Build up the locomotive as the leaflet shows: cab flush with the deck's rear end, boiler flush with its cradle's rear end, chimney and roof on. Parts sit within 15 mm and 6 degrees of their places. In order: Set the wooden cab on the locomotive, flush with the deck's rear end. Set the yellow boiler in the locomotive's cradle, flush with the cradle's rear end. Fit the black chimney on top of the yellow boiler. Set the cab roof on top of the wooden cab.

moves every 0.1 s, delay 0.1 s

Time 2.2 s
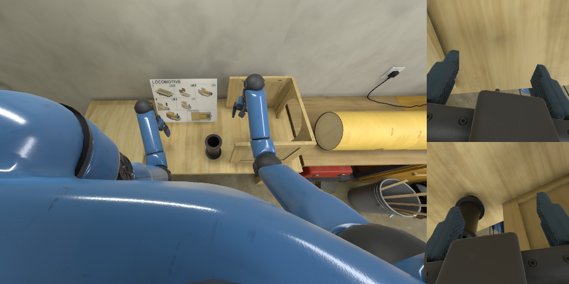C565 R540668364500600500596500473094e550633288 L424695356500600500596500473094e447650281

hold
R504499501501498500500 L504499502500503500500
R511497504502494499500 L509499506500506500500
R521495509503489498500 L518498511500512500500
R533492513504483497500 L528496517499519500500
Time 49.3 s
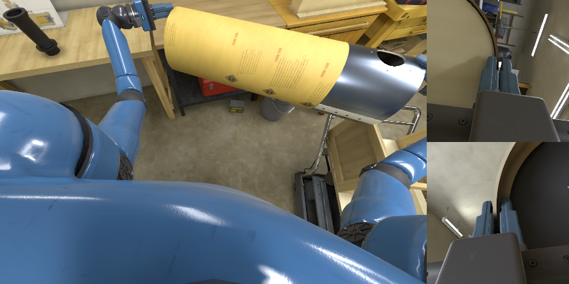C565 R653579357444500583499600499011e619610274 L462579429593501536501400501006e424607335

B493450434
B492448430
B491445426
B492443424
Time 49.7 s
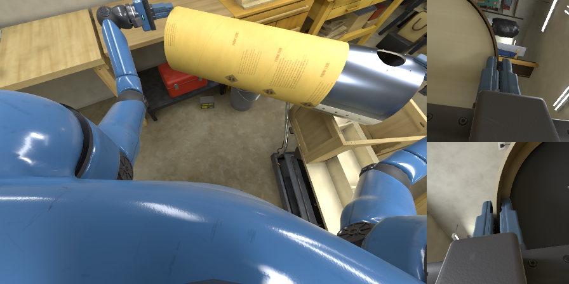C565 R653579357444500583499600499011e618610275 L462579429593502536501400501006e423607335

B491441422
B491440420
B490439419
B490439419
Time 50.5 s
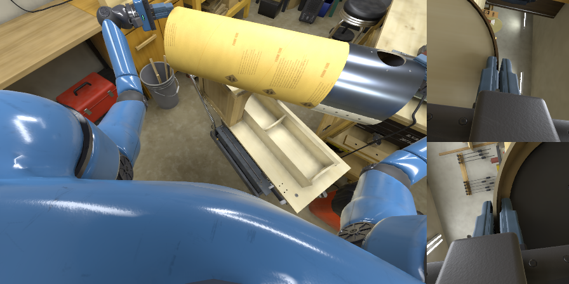C565 R653579357444500583499600499011e617610275 L462578429593502536501400501006e422607335

B492443424
B492445427
B492448430
B493451434
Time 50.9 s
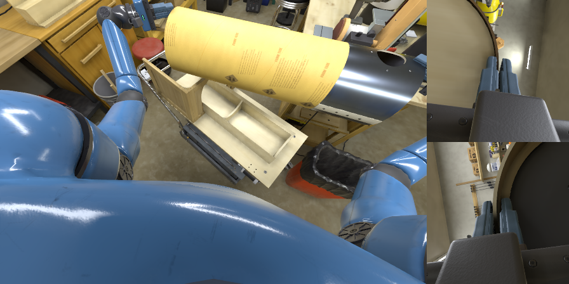C565 R653579357444500583499600499011e618610275 L462578429593502536501400501006e423607335

B494454439
B495457444
B495461448
B496465453
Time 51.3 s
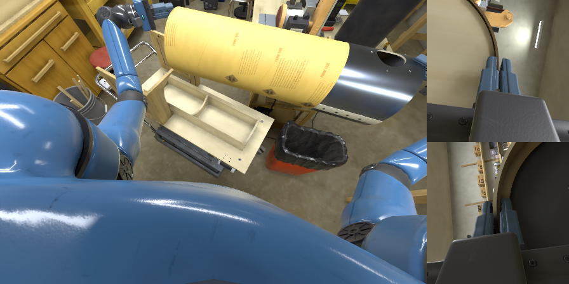C565 R653579357444500583499600499011e619610274 L462578429593502536501400501006e424607336

B496470459
B497474465
B498479472
B499484479
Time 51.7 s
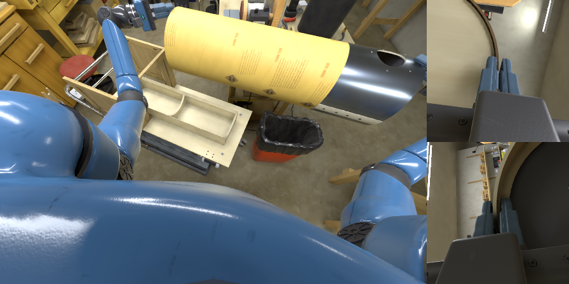C565 R653579357444500583499600499011e620610272 L462578429593502536501400501006e426607336

B499489485
B500493491
hold
hold
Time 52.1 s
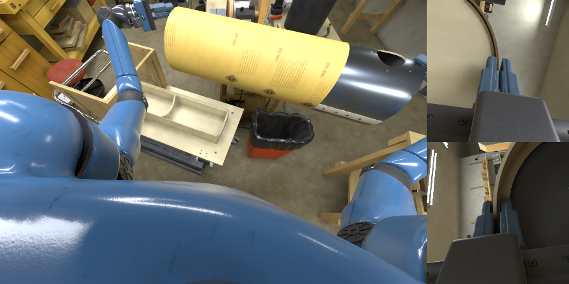C565 R653579357444500583499600499011e622610271 L462578429593502536501400501006e428607337

hold
hold
hold
hold
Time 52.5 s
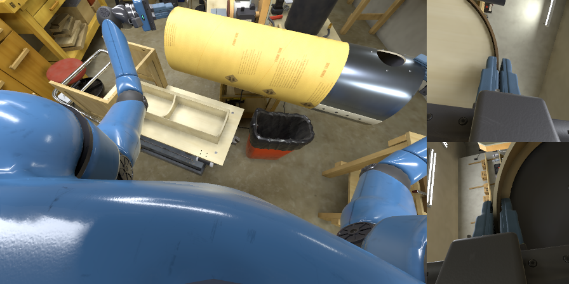C565 R653579357444500583499600499011e622610270 L462578429593501536501400501006e429607336

R499503495500500500500 L499503495500500500500
R497510492 L497510492
R495516488501500499500 L495516489501500499500
R494522483502500499500 L494520485
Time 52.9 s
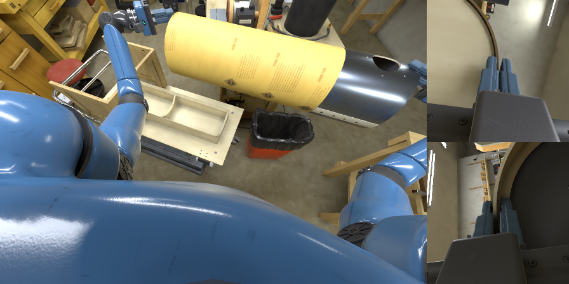C565 R652584355444501583499600498011e621612269 L461583427593502536502400501006e429610335

R493530479 L494530481
R493536477501500500500 L493536479501501498500
R493539477502500499500 L493539478
R493540477 L493540478
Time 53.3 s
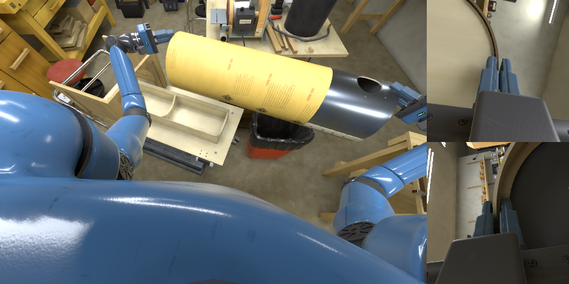C565 R650600347445500583500600500011e615622263 L459599420593501536501400499006e429620327

R492539477 L493540478501500499500
R492540477501500500500 L493539479
R492540477 L493539479
R492540478501500499500 L493540479500500499500
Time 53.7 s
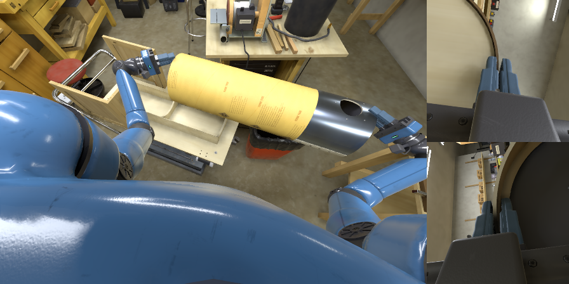C565 R647619337445499583500600502011e608632256 L456619411593500536501400498006e430630317

R493539479501500499500 L494539481
R494537481 L494537483501501499500
R495535485 L495535486
R496531490 L497531490500500499500
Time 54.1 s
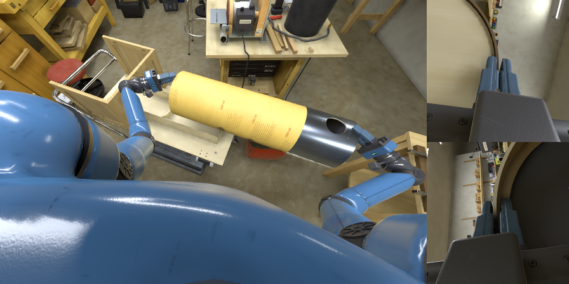C565 R644638329445498583501600503011e602637251 L453638403594499535500400497006e431635310

R498526494 L498526494
R499521497 L499521497
R499515498 L499516499
R499512498 L499513499
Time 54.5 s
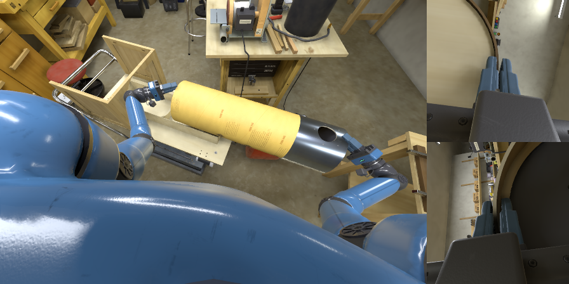C565 R643650327445498583501600503011e602637250 L453650402594499535500400497006e431636309

R499508499 L500509498
R500504499501500500500 L500506499500500499530
R499502499 L500505498
R499501499 L499506498
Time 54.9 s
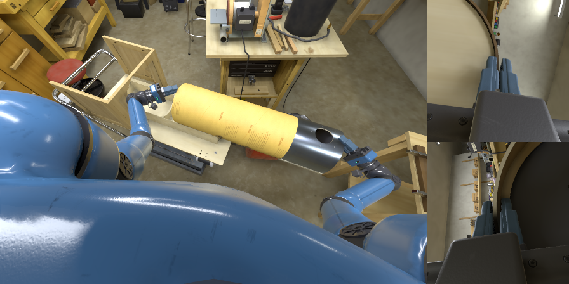C565 R643654328445498583500600503011e603637251 L453654402594497535499400496006e430634311

R499501499 L499506498499500501500
hold
R499499500500500499500
hold
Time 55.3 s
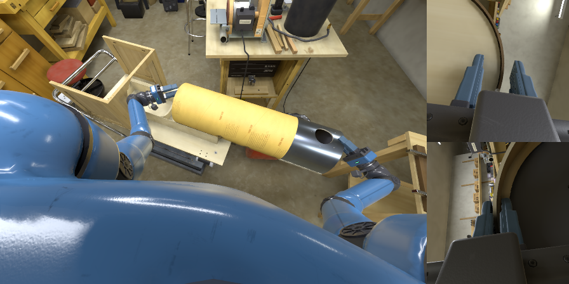C565 R643655327445497584500600503011e603636251 L453655402594498535500400496036e430634311

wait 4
L499500500
hold
L499499500
hold
hold
L496500500
L493500500
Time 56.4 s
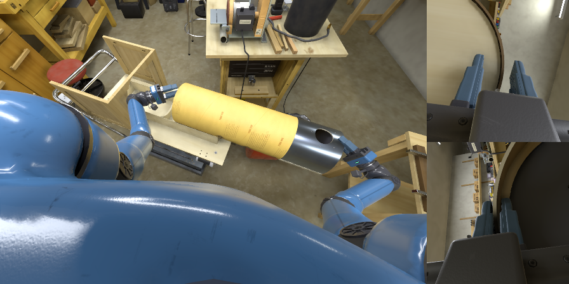C565 R643655328445497584500600503011e603636251 L453655402594499535500400496036e430634312

L490499496
L486500490
L483504481500499500500
L481509474499497500500
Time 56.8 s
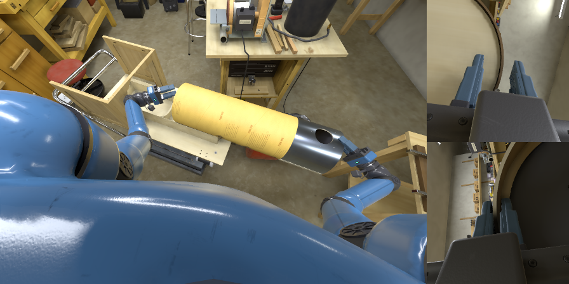C565 R643655327445497584500600503011e603636251 L448655400594499535500400496036e428634311

L479517470498494500500
L477525467498492500500
L476532466498490500500
L476537466498487500500
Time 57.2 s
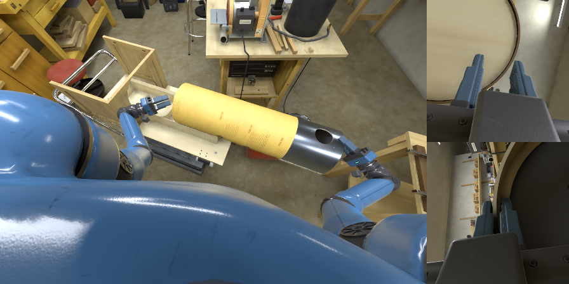C565 R644655328445497584500600503011e603636251 L439663387590500543500400499036e429641298

L477538465498485500500
L478538463498485501500
L481538462498484501500
L483539461497482502520
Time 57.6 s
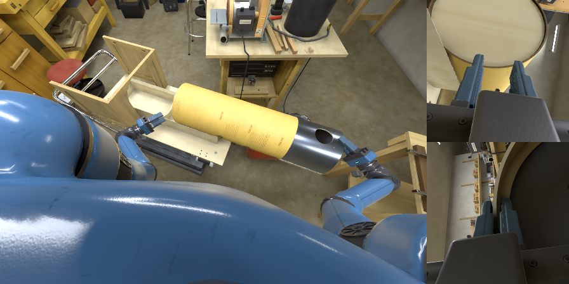C565 R644655328445498584500600503011e603637251 L429680371579502562501400502036e434648282

L486540461497481503500
L489541462496480504500
L492544464494479504500
L495546467493479505500
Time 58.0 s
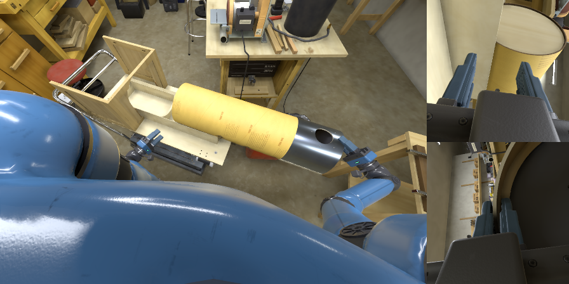C565 R644655328445498584500600503011e603637251 L422698354557508582504400508056e445651267

L500546475492481505500
L503543485491484504500
L506536499492489503500
L508527513495493502500
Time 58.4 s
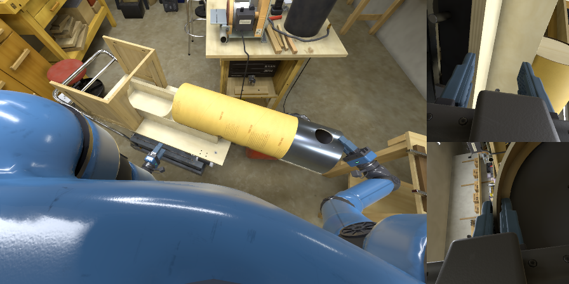C565 R643655328445497584500600503011e603637251 L422718342531522593506402521056e456652260

L509519523497496501500
L508512527
L506507524
L504504518500500500460
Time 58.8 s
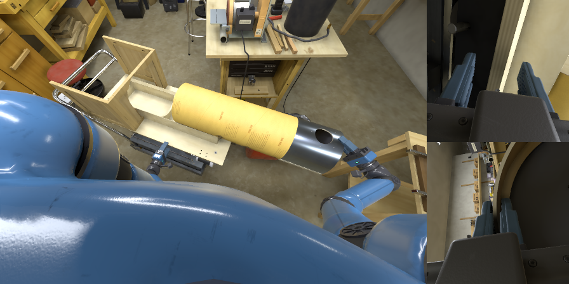C565 R643655328445497584500600503011e603637251 L426727351524527593507404526056e453652262

L502503511500500500460
L501501506500500500460
L500500503
L500500501500500500460
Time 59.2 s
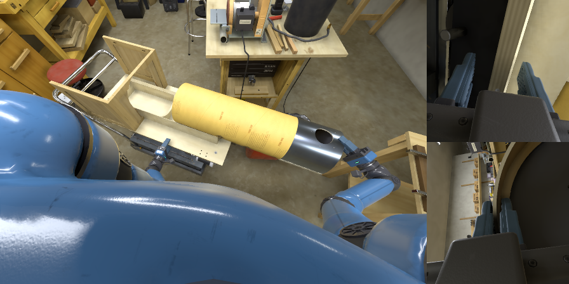C565 R643655328445497584500600503011e603637251 L427729357524527593507404526053e450652265

L500500500500500500461
hold
hold
hold
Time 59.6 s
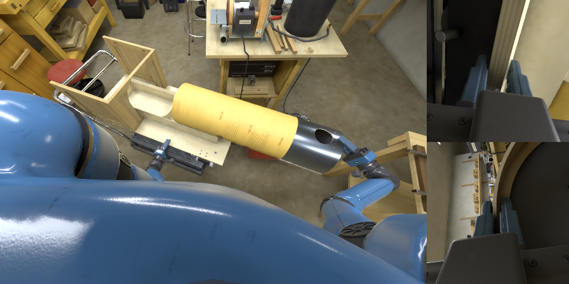C565 R643655328445497584500600503011e603637251 L427728357524524594506403524028e449652266

hold
R495502502
R490506504
R480508508
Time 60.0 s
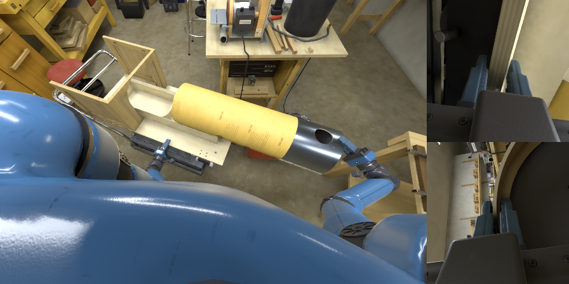C565 R643655328445497584500600503011e603637251 L427727357524524594506403523027e449652266

R472507511
R465505514
R462503515
R461502515
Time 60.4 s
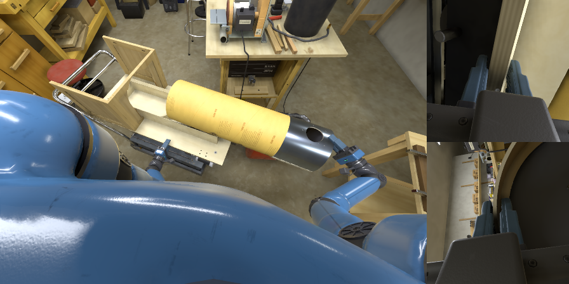C565 R633658332446497584500600504011e594642250 L427728358524524594506403523027e448652267

R461503516
R460503516
R459502516
R458500516
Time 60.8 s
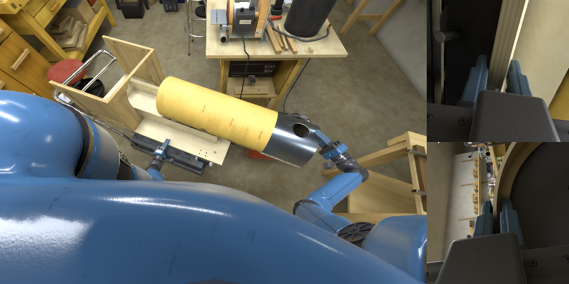C565 R619657338446496584500600504012e582647249 L426728358523523594506403522027e448652267

R457499516
R458497516
R457498516
R455501517
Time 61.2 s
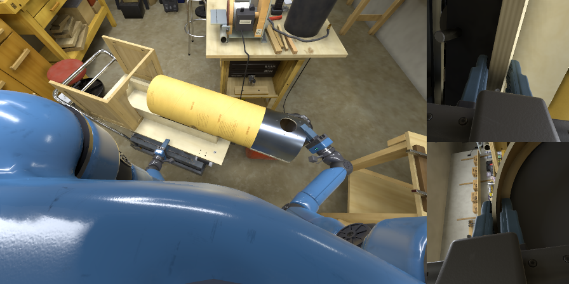C565 R603654344446497584501600504012e572650246 L426728358523523595506403522027e448652267

R453502517
R452502517
R452503517
R452502517
